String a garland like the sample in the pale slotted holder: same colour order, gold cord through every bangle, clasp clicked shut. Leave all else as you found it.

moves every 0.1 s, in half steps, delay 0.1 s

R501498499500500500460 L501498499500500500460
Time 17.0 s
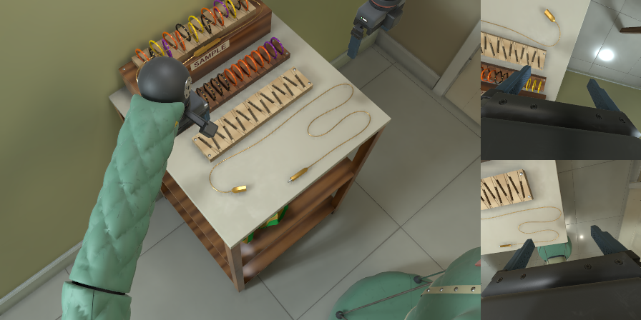C566 R572708420500600500574500567110e695672441 L466707354500600500426500433110e446669230

R494498500500500500460 L506498503500496497460
R486500503499500499460 L513502507499492493460
R472504505497500497460 L522506515499484484500
R459508509496502496460 L529512522499478479460
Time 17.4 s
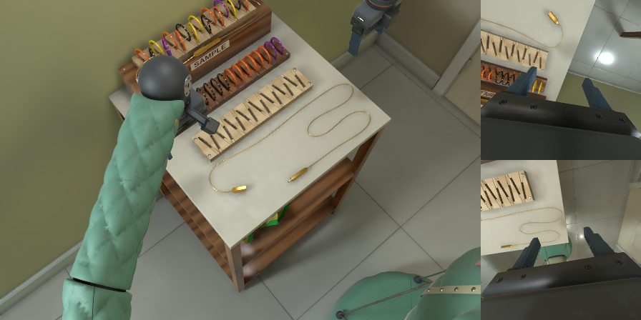C566 R569709420501600499574500567066e691672441 L468708356506600499430504429070e446670232

R447510512496502496460 L534516526499474476460
R440512513493502496465 L536516529498474475460
R438514516493502496500 L538514530498472475460
R439514517494502494500e424502504 L536514529499472476465e498518532
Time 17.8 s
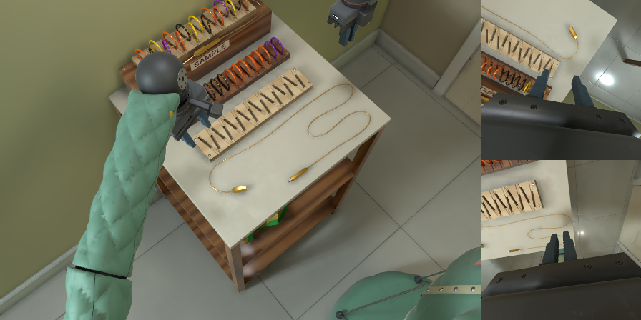C566 R558712423504600494575500566011e682673443 L474712361522598500444512418034e446673236

R438516516494502494500e421504504 L538514530498472475500
R439514515494502497500e425510503 L536514529498474475500
R439518517494502497500e424512502 L536516532499472473500
R439520520494502494500 L536516535499472473500
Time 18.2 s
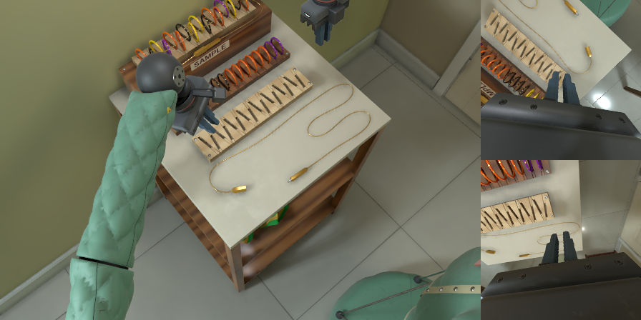C566 R545716427508599490576500565011e668673443 L482716368539592505465519408010e445677240

R439520520494502494500 L536516535499472473500
R440522519494502497500 L535516533499472476500
R440522519494502497500 L533516534499472476500
R440520519496502496500 L533516534498472475500
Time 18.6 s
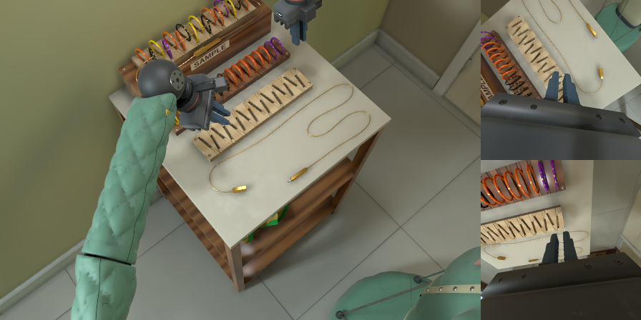C566 R529721432512598484577500563011e650676442 L490720377555582515492523403010e445684243

R445522517496502496500e421512487 L533518534498472475500
R446524519496502496500 L533518537499472473500e500536517
R456516515496500499500 L532518536500474475500e500534514
R466512511496500499500 L532516536499472476500
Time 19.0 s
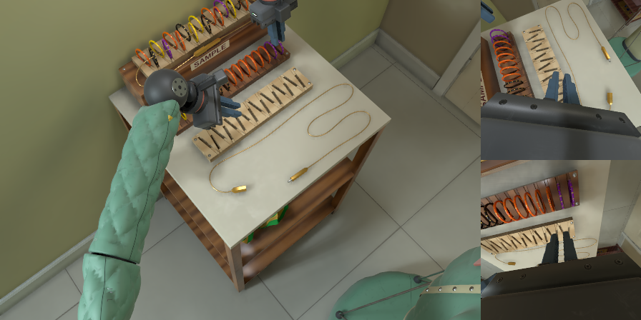C566 R518726436516597480578500563011e637677440 L496724385566571526516520403010e444690245

R482510507 L533518537498472475500
R494508503 L531518537498472475500
R501506501 L530522540498472475500
L529520539498472475500
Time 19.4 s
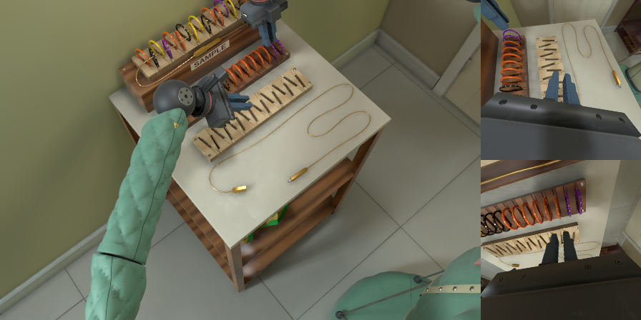C566 R515729437516597479578500562011e633678439 L502729393571559539538513409010e444697246

L529520539500472475500
L526522539500472475500e504538518
L523520536498474477500e504532518
L521516530499480482500e505532523
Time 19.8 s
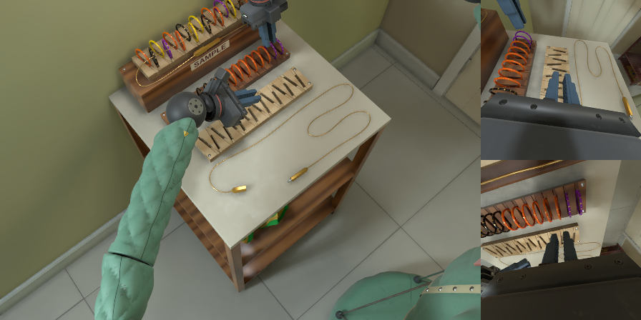C566 R515729437516597480578500562011e633679439 L507734401572546552557503418010e445704248

L515510519500486489500e504528516
L508508506500494494500
hold
hold
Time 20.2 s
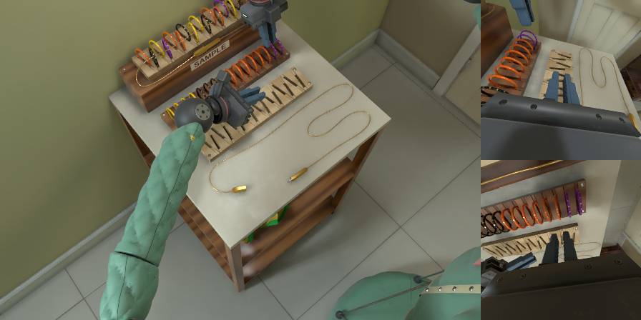C566 R515729437516597480578500562011e633679439 L509737404571542556562500422010e445707249

hold
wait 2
R503496497
R503494497 L504496499
R504494499
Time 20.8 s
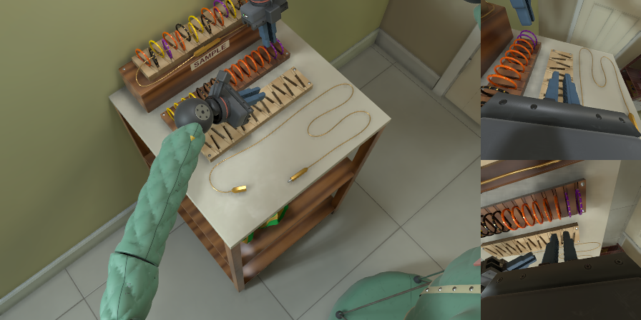C566 R515729437516597480578500562011e633679439 L509737404571542556562500422010e445707249

hold
hold
R500500500
R494510508
R488524520
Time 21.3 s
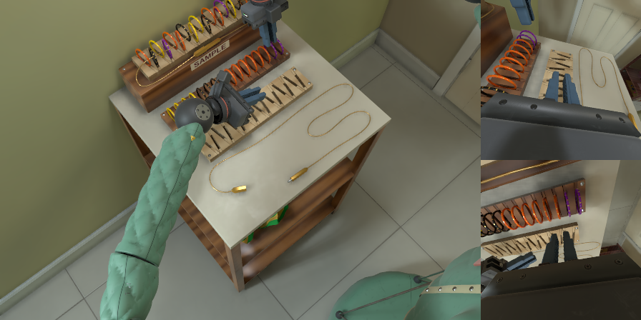C566 R515729437516597480578500562011e633679439 L509736404571542556562500422010e445706249

R484534527
R484540527
R490540515 L503496500
R499536504
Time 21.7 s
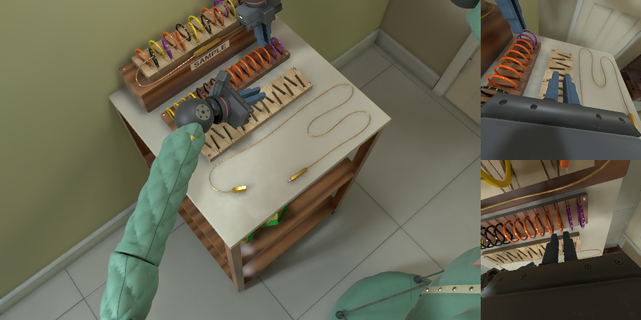C566 R511737442516597479578500562011e629684439 L509737404571542556562500422010e445706249

R503524500
R503514500e480512497
hold
hold
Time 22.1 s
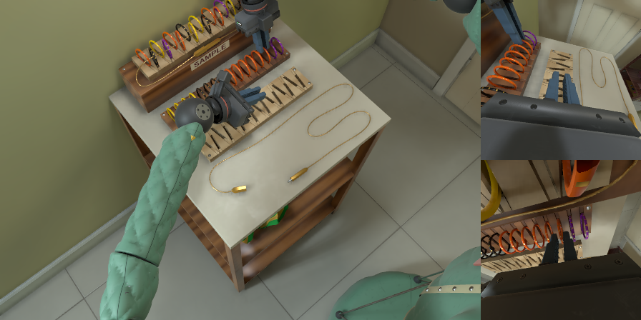C566 R511742443516597480578500562011e629685439 L509736404571542556562500422010e445706249

R501498499500498500500
hold
hold
R504498499500500500489
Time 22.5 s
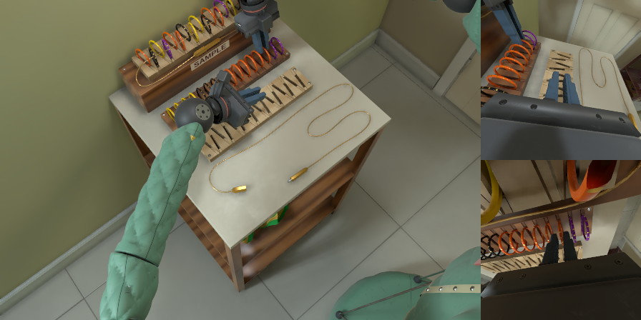C566 R511743443516597480578500563011e629686439 L509736404571542556562500422010e445706249

hold
hold
hold
R501492499 L503498500
R501476499 L513504504
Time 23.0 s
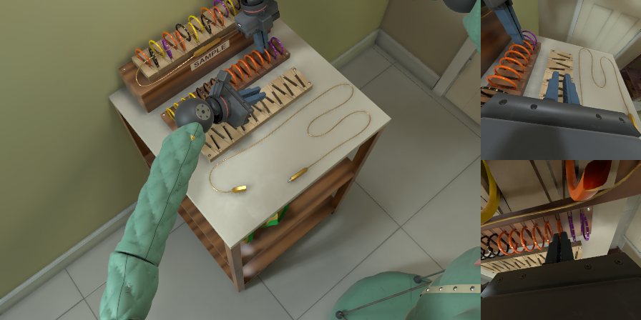C566 R511743443516597480578500563003e629686439 L509736404571542556562500422010e445706249

R506458497 L522512512
R523448478501502501500 L529516516
R543446458506504503500e537474506 L531518517
R553456451515506510500 L532518516
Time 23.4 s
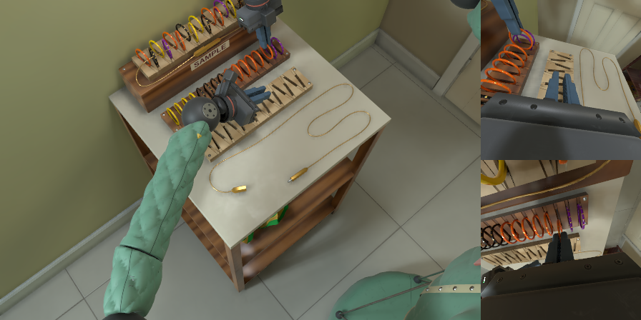C566 R515733438515597481578500562003e634681440 L514740407571542556562500422010e446708253

R554474456525510517500 L532518516
R554488458528512520500 L532518516500498503500
R556496460528514520500 L529520516
R554504461531514520500 L529516516
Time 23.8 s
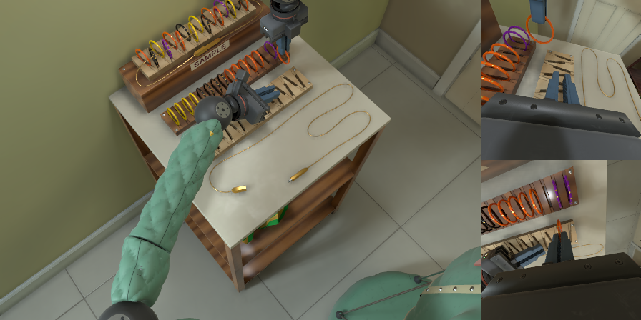C566 R527730429500600501584499555003e653676443 L520745411570543557563500422010e447709258

R547512463528512517500 L524514513
R540526464518508513500e537506503 L514508509
R533540468 L504502501
R522534479501500501500
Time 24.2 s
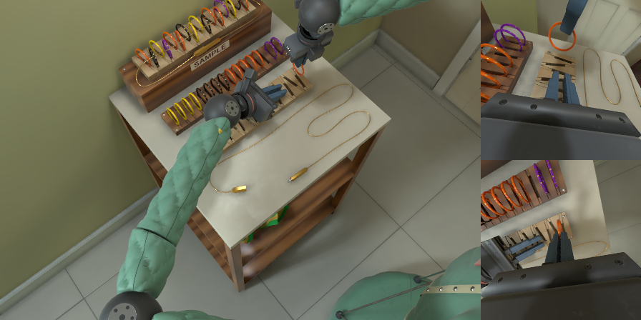C566 R536736422491598515587500550003e663677444 L524747413570543557563501422010e448710261

R509518492
hold
hold
hold
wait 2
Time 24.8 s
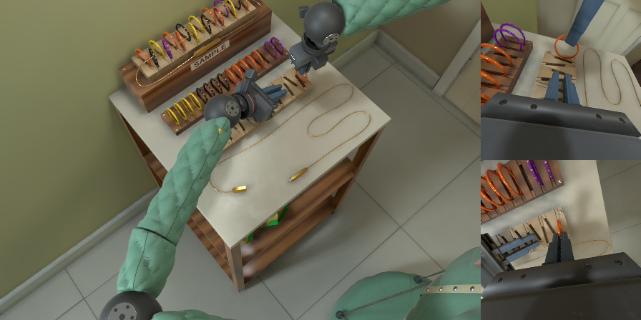C566 R537738422491598515587500550003e664678444 L524747413570543557563501422010e448710261

R499496496 L500496497
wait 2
L500498497
hold
R501500499
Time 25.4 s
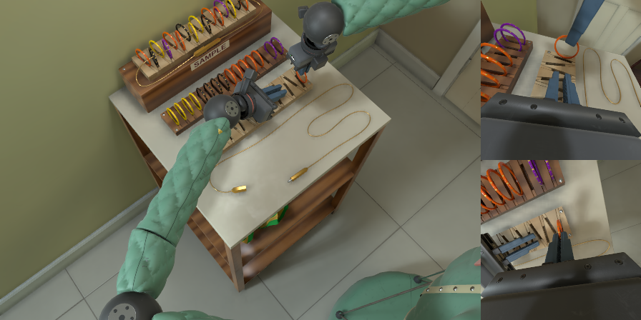C566 R536738421491598515587500550003e664678444 L523747412570543557563500422010e448710261

R501508499
R501516499
R500518497
R500514497
